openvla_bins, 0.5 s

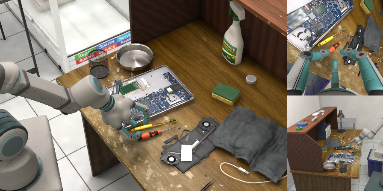R -18 108 1688, 55 44 71, 67 27 -69, 37, tips 0 -28 179, 24 14 179, -24 14 179. Camera 1361, -3 -70 -71

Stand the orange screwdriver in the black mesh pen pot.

149 148 159 128 127 127 52 128 128 128 128 128 128 128 128 128
